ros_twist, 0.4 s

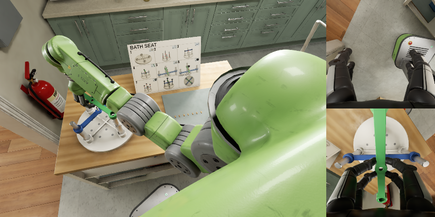R 592 -68 1069, -1 0 -100, -27 96 0, 13, tips 19 -14 146, 18 15 146, -18 15 146, -18 -14 146. L 174 461 735, 0 0 -100, 14 -99 0, 126, tips 18 74 147, 18 -74 147, -18 -74 147, -18 74 147. Base. Head -40 57. Camera 86 -44 1634, 41 -35 -84, -64 -76 0

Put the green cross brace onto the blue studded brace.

right_twist: {linear: {x: -0.001, y: 0.001, z: -0.023}, angular: {x: 0.00, y: 0.00, z: 0.00}}
right_gripper: {position: 0.000}
right_thumb: {thumb_x: 0.000, thumb_y: 0.000, thumb_z: 0.000}
right_index: {index_x: 0.000, index_y: 0.000, index_z: 0.000}
right_middle: {middle_x: 0.000, middle_y: 0.000, middle_z: 0.000}
right_ring: {ring_x: 0.000, ring_y: 0.000, ring_z: 0.000}
left_twist: {linear: {x: 0.000, y: 0.000, z: 0.000}, angular: {x: 0.00, y: 0.00, z: 0.00}}
left_gripper: {position: 0.126}
left_thumb: {thumb_x: 0.000, thumb_y: 0.000, thumb_z: 0.000}
left_index: {index_x: 0.000, index_y: 0.000, index_z: 0.000}
left_middle: {middle_x: 0.000, middle_y: 0.000, middle_z: 0.000}
left_ring: {ring_x: 0.000, ring_y: 0.000, ring_z: 0.000}
cmd_vel: {linear: {x: 0.000, y: 0.000}, angular: {z: 0.000}}
head: {pan: 0.00, tilt: 0.00}
